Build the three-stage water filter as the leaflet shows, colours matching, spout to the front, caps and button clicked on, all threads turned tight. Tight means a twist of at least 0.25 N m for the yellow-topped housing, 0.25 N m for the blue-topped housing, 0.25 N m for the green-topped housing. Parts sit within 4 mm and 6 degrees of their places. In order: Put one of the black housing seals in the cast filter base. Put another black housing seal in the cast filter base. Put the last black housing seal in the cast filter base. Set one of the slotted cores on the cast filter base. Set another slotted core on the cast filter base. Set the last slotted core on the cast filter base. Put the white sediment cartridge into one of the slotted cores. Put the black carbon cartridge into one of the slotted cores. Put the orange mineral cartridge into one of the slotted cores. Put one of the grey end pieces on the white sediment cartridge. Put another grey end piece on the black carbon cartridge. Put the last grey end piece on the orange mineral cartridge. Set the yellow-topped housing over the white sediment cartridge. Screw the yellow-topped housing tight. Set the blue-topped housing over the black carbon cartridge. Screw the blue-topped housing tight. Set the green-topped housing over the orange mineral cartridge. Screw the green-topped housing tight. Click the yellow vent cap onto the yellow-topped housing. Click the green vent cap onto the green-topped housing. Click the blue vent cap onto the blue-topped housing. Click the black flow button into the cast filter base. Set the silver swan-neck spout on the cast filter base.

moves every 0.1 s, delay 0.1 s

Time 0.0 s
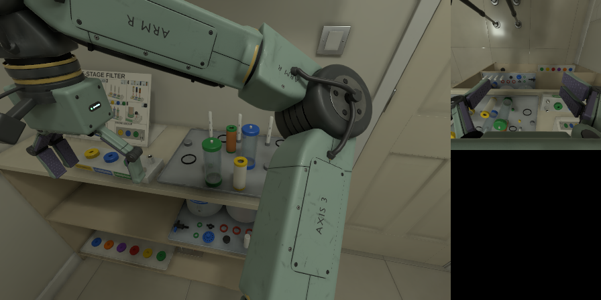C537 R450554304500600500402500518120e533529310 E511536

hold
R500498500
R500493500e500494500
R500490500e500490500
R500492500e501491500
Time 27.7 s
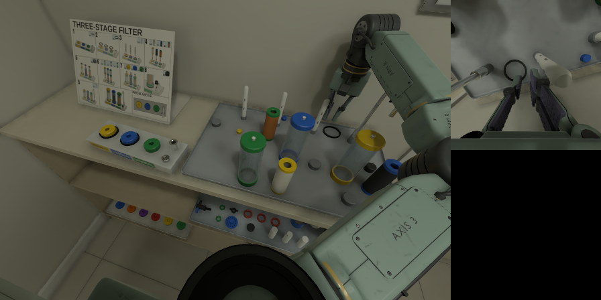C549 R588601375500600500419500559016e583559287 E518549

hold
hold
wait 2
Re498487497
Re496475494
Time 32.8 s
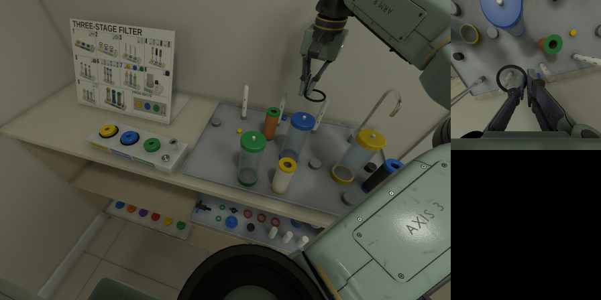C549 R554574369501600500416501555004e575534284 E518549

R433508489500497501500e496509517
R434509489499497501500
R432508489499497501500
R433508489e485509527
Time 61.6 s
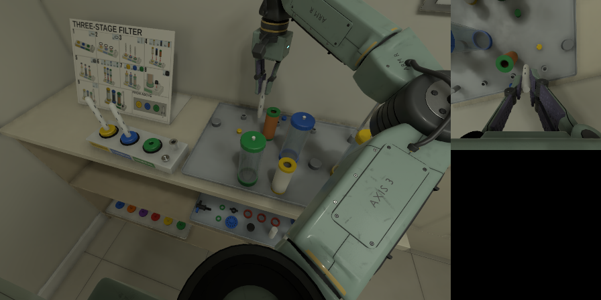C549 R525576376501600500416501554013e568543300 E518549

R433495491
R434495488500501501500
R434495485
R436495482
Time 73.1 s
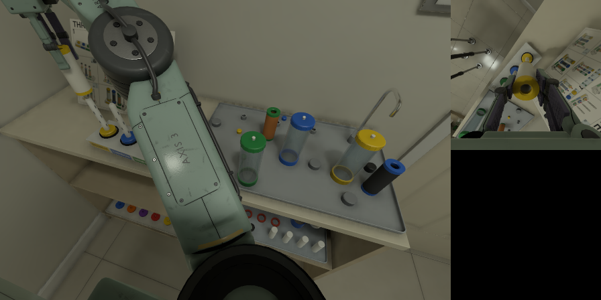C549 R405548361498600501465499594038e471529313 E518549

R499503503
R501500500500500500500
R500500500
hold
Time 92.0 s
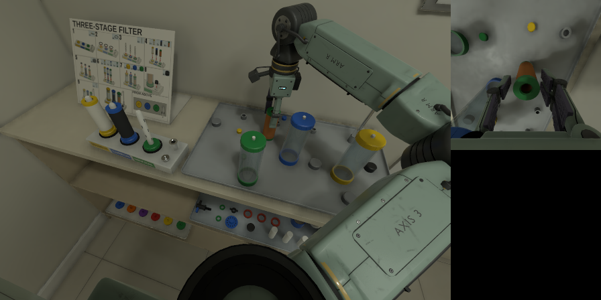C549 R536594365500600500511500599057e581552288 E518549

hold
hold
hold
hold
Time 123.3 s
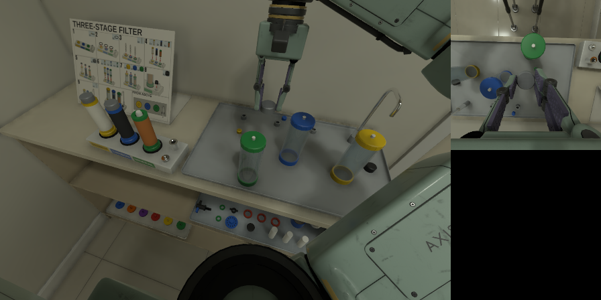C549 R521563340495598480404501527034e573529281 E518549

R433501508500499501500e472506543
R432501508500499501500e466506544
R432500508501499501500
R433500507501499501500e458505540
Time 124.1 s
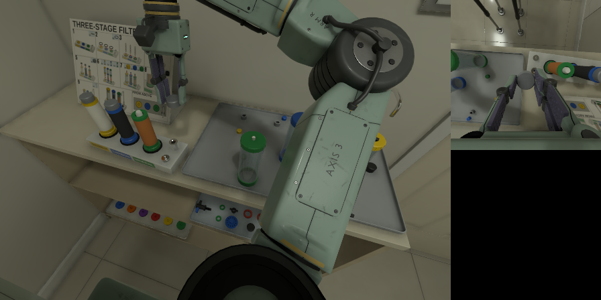C549 R466563345496598479403501524034e542532314 E518549

R452505505
R467509505
R483512503500500501500
R494509502
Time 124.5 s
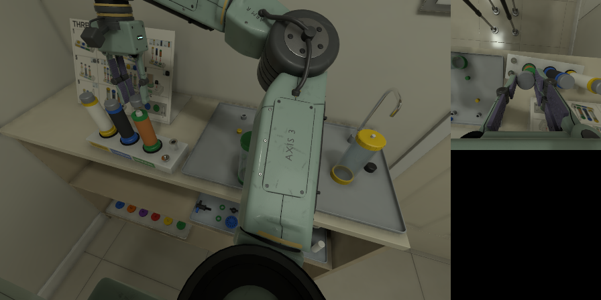C549 R445565347497598480402501522034e524532321 E518549

hold
hold
hold
R501506501
R501513502
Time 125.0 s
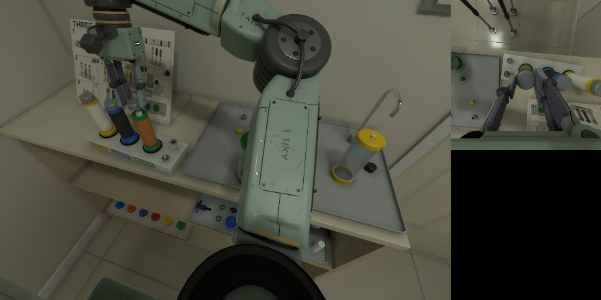C549 R444567348496598480402500522034e524533322 E518549

R501516502
R501514501
R500508500
R500503500
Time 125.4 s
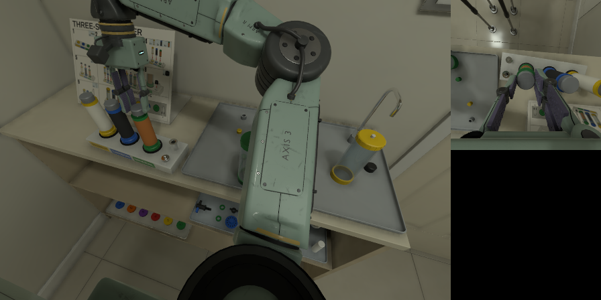C549 R444573348496598479402500522034e525536323 E518549

hold
hold
R500501500500500500510
Re501497498
hold
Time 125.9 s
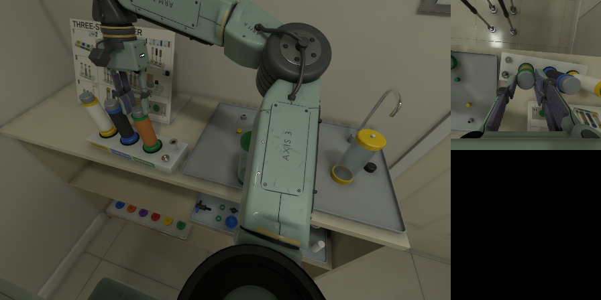C549 R444573348496598480402500522034e525536323 E518549

hold
hold
hold
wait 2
R501486500
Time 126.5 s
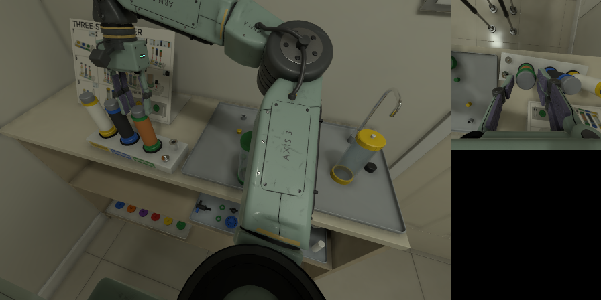C549 R444573348496598480402500522044e526535322 E518549

R504472500
R512466498501501500500
R523471496501502500530
R541481493502503499500
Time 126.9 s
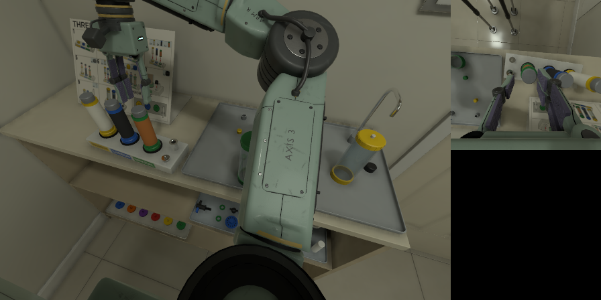C549 R447563348495598480403500523044e525532321 E518549

R555492490502504499500e548494477
R565498489502504499500e557498471
R568500488502504499500
R569501488502505499500
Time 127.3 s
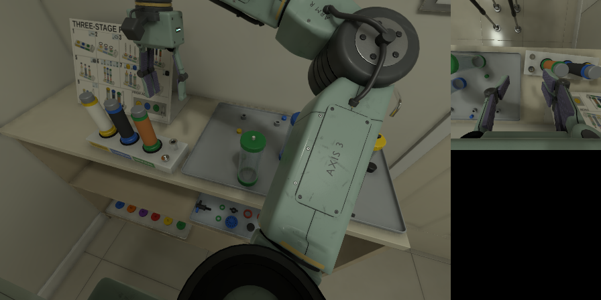C549 R470559344495599484404499528067e543529312 E518549

R571501488502505498500
R571501488502505498500e548510461
R571502488502505498500e544511458
R570502488502505499500e540514458
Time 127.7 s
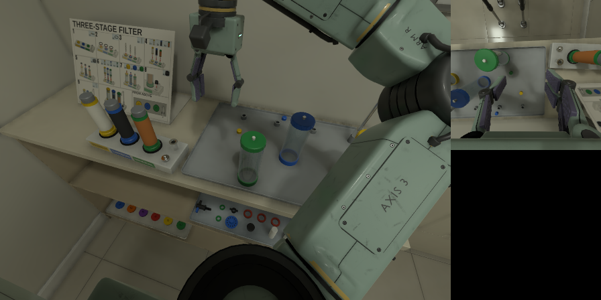C549 R498560339495599489406500535074e565533297 E518549

R571502488502505498500e536516458
R571501488502505498500e529505450
R571501488502504498500e524501447
R570501488502505498500e517496445
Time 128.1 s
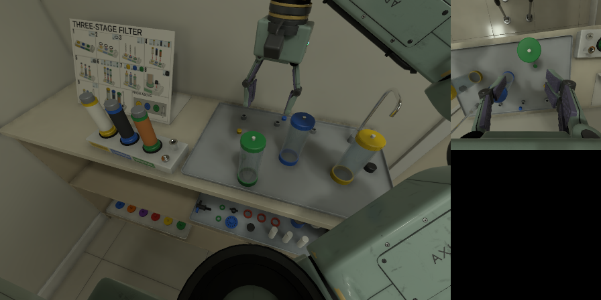C549 R527561334496600492409499542074e580538278 E518549

R571501488503505498500e514499449
R569501489503505498500e509500454
R569501489502505498500e505498458
R569503488502505498500e504501464
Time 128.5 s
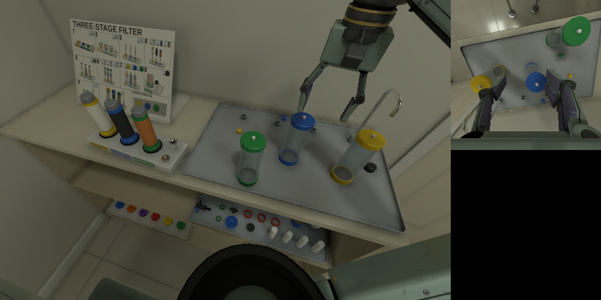C549 R552561330497600496412499547074e586538258 E518549

R565504489502504497500e505506472
R553509491502503498500e504507478
R539513494501503498500e500499480
R523518496e500500485
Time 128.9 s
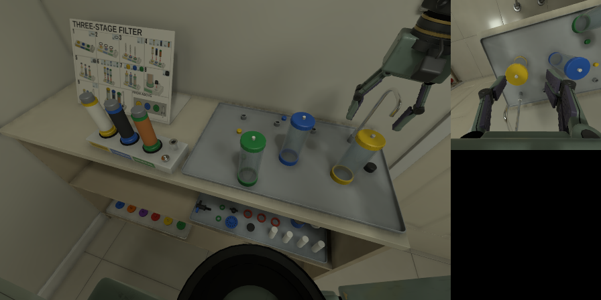C549 R579563326499600499415499552074e588539245 E518549

R511521499e502505490
R502515501
R500506500
hold
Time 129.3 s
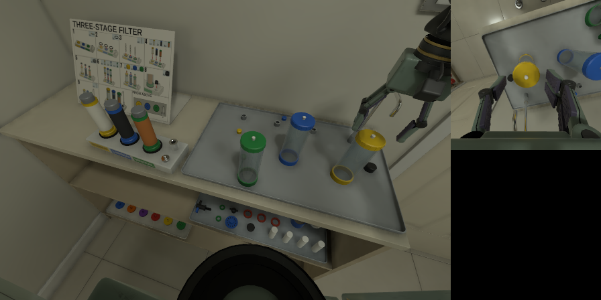C549 R583570325500600499415500553074e588541241 E518549

hold
R500510500
R500520500
R500526500
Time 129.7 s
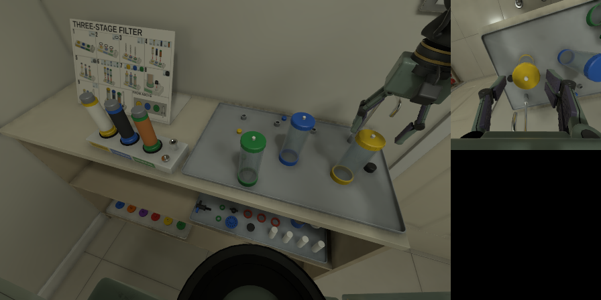C549 R584573325500600499415500553074e589541241 E518549

R499526500
R499523500501500500500
R500517499
R500508500
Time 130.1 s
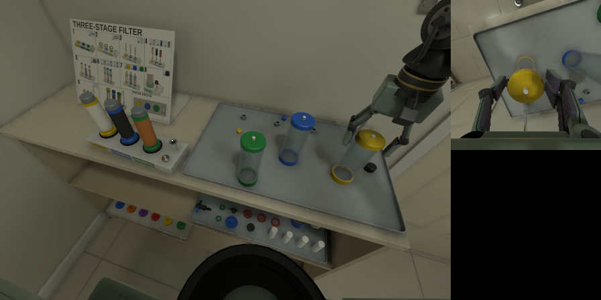C549 R583582325500600500415500553074e591547239 E518549

hold
hold
R500500499500500500473
hold
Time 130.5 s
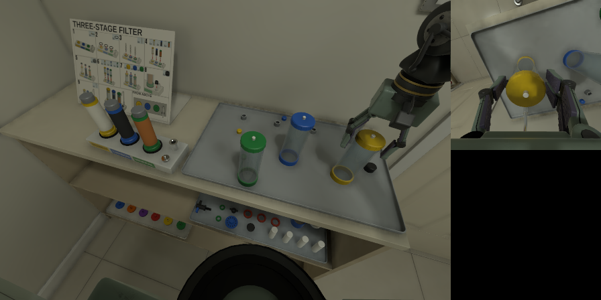C549 R583584325500600500415500553074e591548238 E518549

R500500500
hold
hold
hold
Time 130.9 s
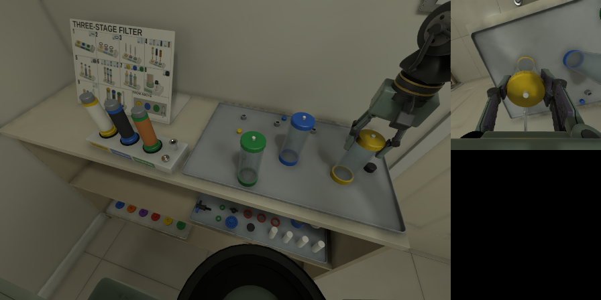C549 R583584325500600500416500553055e591548238 E518549

hold
hold
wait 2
R498489499
R493477498
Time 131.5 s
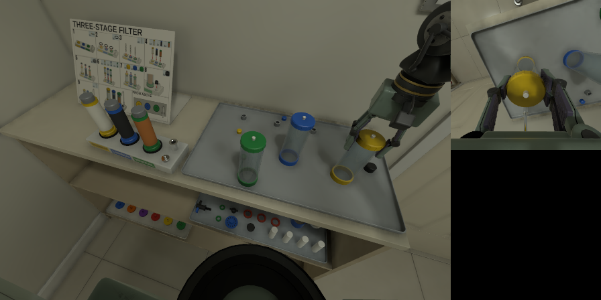C549 R583584325500600500415500553055e591548238 E518549

R483467497500499500500
R471463495500497500500
R459460494500496500500e488473504
R449457493500496500500e489476509
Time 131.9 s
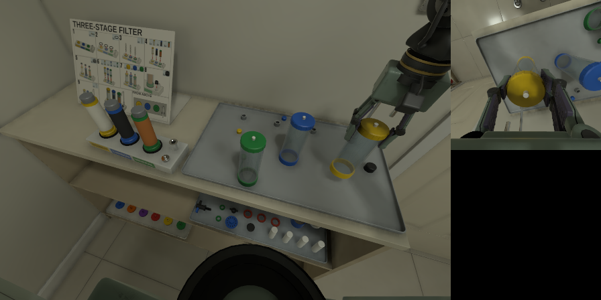C549 R577572323500600500415500552055e589542239 E518549

R444455492501495501500e493484514
R444455492504495502500e496490516
R445455492506495504500e495490515
R445457493507495505500e494490518
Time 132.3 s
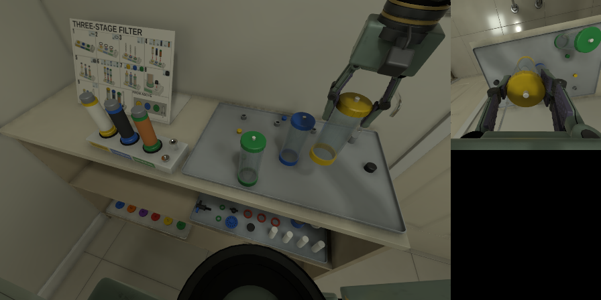C549 R555554320500600503411498546055e586534243 E518549

R443462500503494504500
R439468509499494502500
R435480516497494500500
R432490518498494500500e475482553
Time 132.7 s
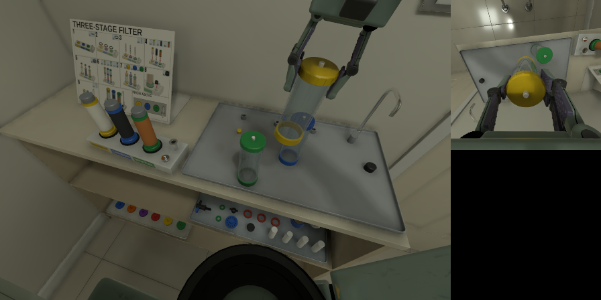C549 R532538320495600508408492539055e580526254 E518549

R432496519499493501500e476495563
R432498521500493502500e473502568
R433499523500493502500e468503564
R431499524501493502500e460503563
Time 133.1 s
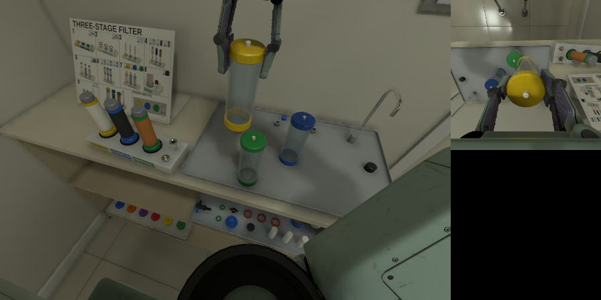C549 R508535326495600505405494532055e569521277 E518549

R432500525501494502500e455503556
R433500526501494502500e451504550
R433499527502493502500e447504545
R434499526503493502500e445504538
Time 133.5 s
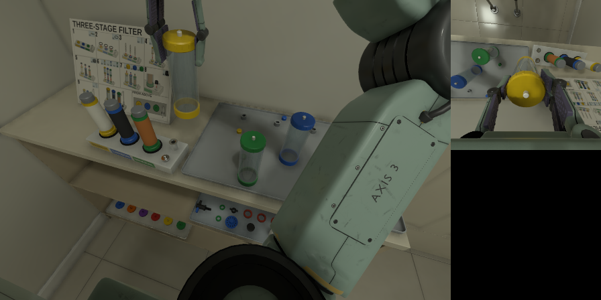C549 R480535336493600504403492523055e550522301 E518549

R434500525503493503500e443504532
R432500526503494502500e438504526
R432500525504494502500e437503519
R432500522505494501500e435503513
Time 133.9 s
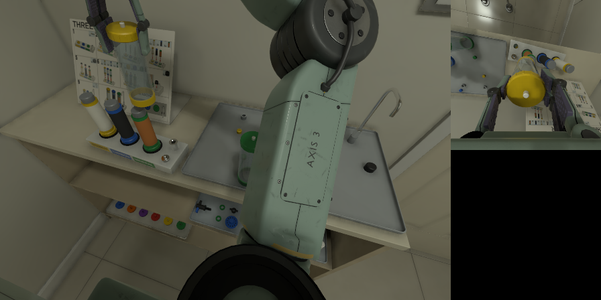C549 R450535347490599505401489512055e526523314 E518549

R431500519506493501500e432503507
R433501516507494500500e433504501
R442503514506495499500
R453506513503496499500
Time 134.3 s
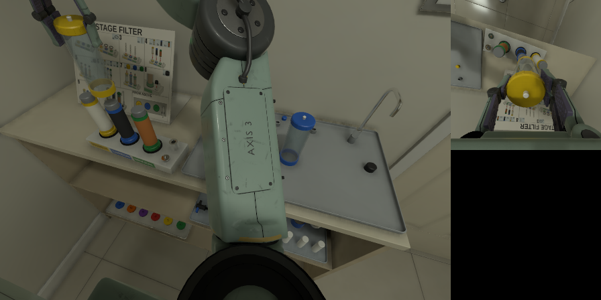C549 R422534354489599510401489503055e497524317 E518549

R469510512500497499500
R481513510498499498500
R491510506
R497504503
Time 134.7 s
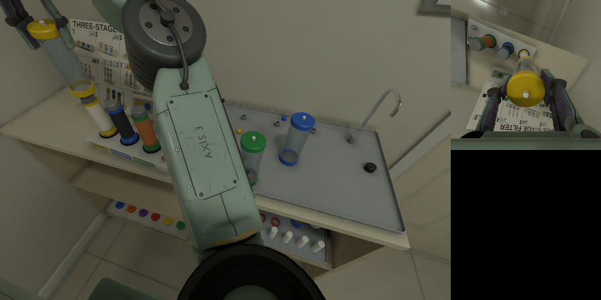C549 R407538358491599510400491498055e479526314 E518549

hold
hold
hold
hold
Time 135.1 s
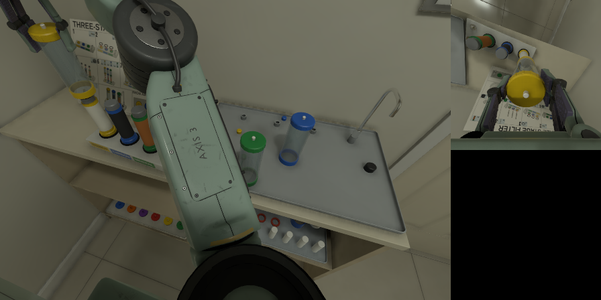C549 R406539359492599510400492499055e477527314 E518549

R499508502498499498500
R497516505495499497500
R494524507494500495500e478508496
R493528507494500494500e477508492
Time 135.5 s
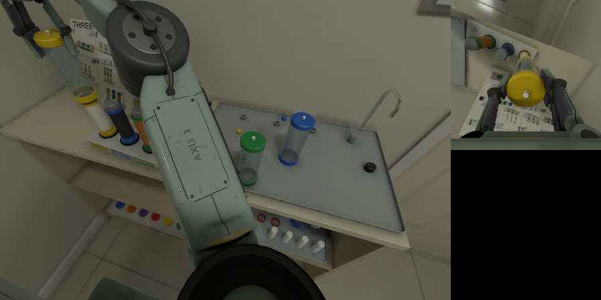C549 R406543361494600505400494498055e475528314 E518549

R495533505496500496500e493509502
R497539504498500498500
R500543502499500499500
R500542500
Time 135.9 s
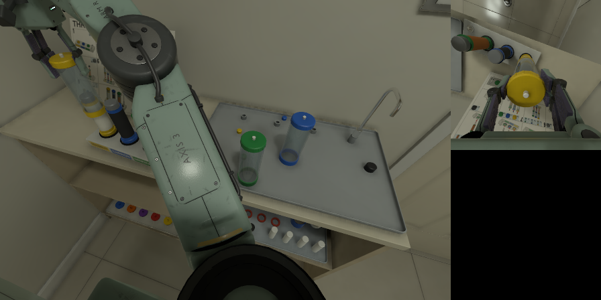C549 R404558363500600501400500498055e471532315 E518549

R500533499
R500523500
R500517500
R500513500
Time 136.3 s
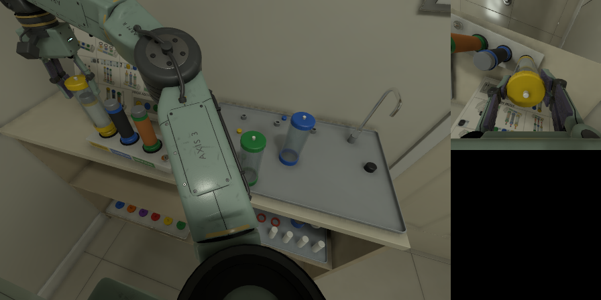C549 R404571363500600500400500498055e479537321 E518549

R500508499
hold
hold
R500501501500512500500
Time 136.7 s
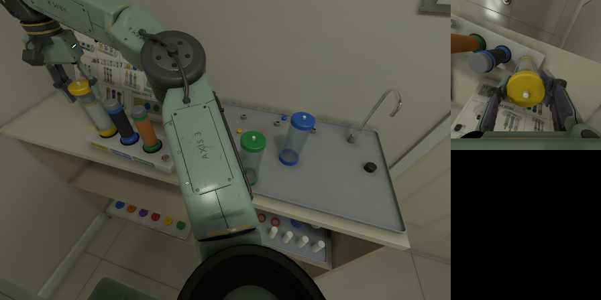C549 R404573362500600500400500498055e480539322 E518549

R500501501500525500500
R500501501500538500500
R500501501500545500500
R500501501500551500500
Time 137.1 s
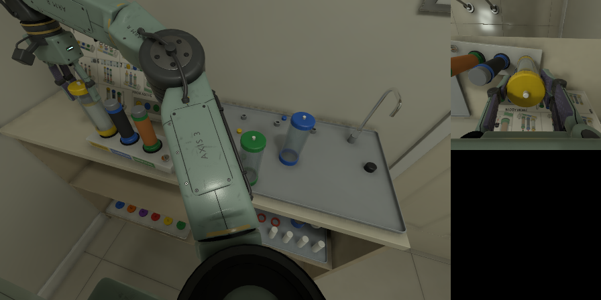C549 R403573362500600500407500535055e480538322 E518549

R500501501500555500500
R500501500500555500500
R501501500500556500500
R501501500500556500500
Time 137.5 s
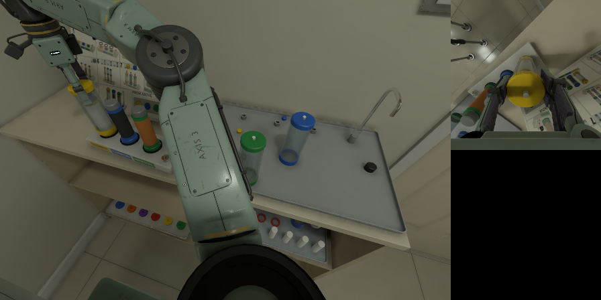C549 R403573363500600500457500590055e480537321 E518549

R501501500500555500500
R501501500500556500500e501492496
R501501500500555500500
R501501500500556500500e501497499
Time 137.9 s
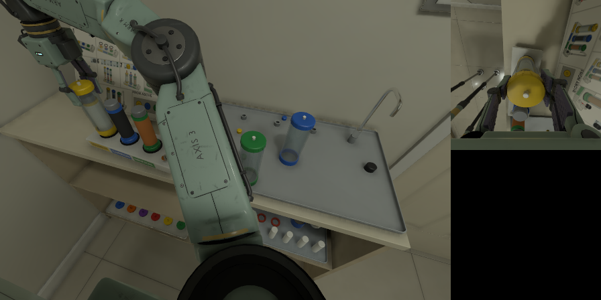C549 R403573363500600500532500595055e480534320 E518549

R501501500500556500500
R501501499500555500500
R501501499500556500500e502499500
R501501499500555500500e502504503
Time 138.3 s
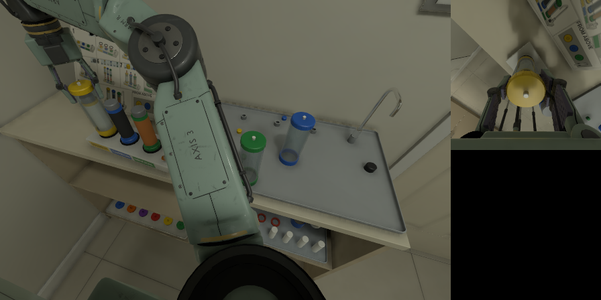C549 R403573363500600500590500543055e480533319 E518549

R501501499500555500500
R501501499500555500500
R501501499500555500500e502501502
R500501499500556500500
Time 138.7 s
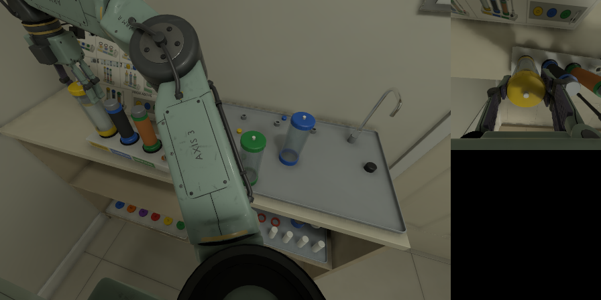C549 R404573363500600500594500467055e480533319 E518549

R500501499500555500500
R500501499500556500500e501502501
R500501499500554500500
R500501499500547500500
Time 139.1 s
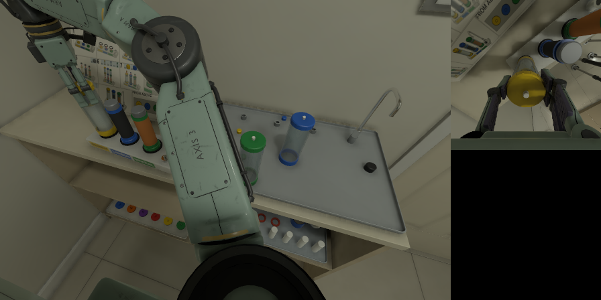C549 R404574363500600500544500410055e481533320 E518549

R500501499500538500500
R500501499500527500500
R500501500500518500500
R499501500500510500500
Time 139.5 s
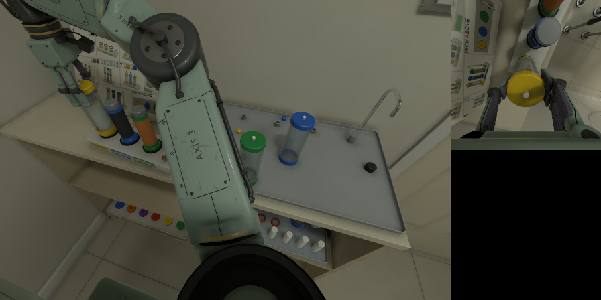C549 R404574363500600500496500400055e481533319 E518549

hold
hold
R500500500
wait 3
R500500500500500500511
hold
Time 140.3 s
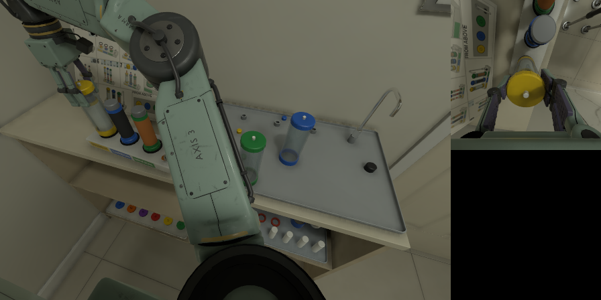C549 R404574363500600500490500400055e481532319 E518549

hold
hold
R500500500500499500500
R500501500500489500500
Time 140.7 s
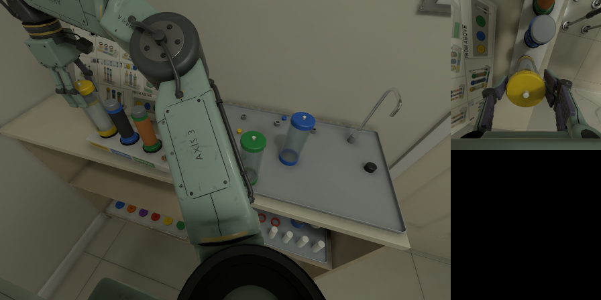C549 R404574363500600500490500400066e481532319 E518549

R499501500500475500500
R499501500500461500500
R499500500500450500500
R500500500500446500500
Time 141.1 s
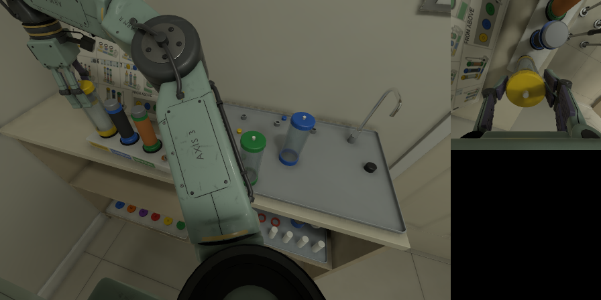C549 R404574363500600500521500402066e481533320 E518549

R500500500500444500500
R500501500500444500500
R501500500500443500500
R500500500500444500500
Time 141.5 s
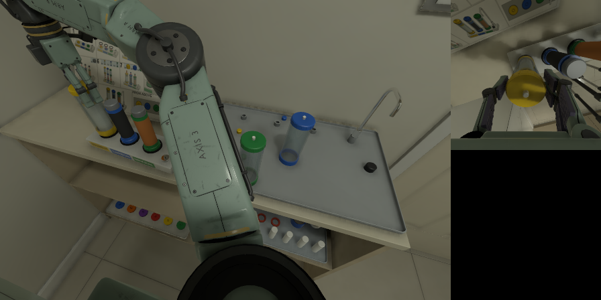C549 R404574363500600500584500446066e481536321 E518549

R500500500500445500500
R500500499500443500500
R500500500500444500500
R500500500500444500500
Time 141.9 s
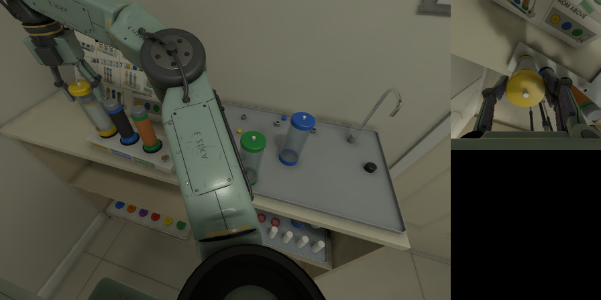C549 R404574362500600500597500522066e481538322 E518549

R500501500500444500500
R500500500500444500500
R500500500500444500500
R500500500500444500500
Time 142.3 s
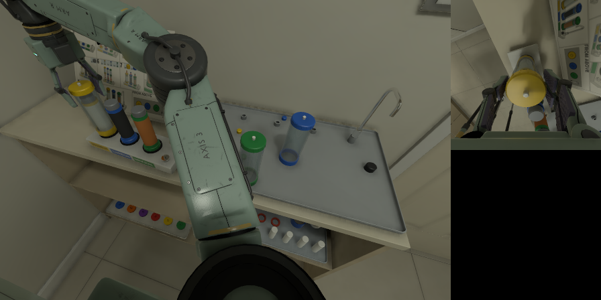C549 R404574363500600500552500585066e480540323 E518549

R500501500500444500500
R500500500500444500500
R500500500500443500500
R500500500500443500500
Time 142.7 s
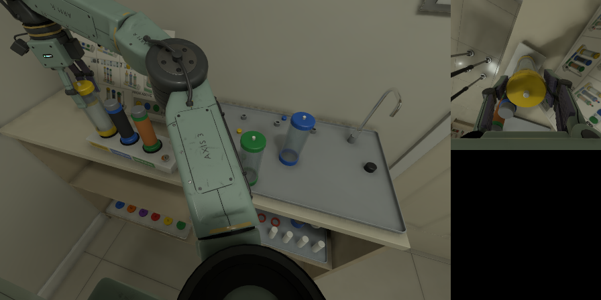C549 R404574363500600500476500597066e480542324 E518549

R500500500500443500500
R500500500500444500500
R500500500500444500500
R500500500500444500500
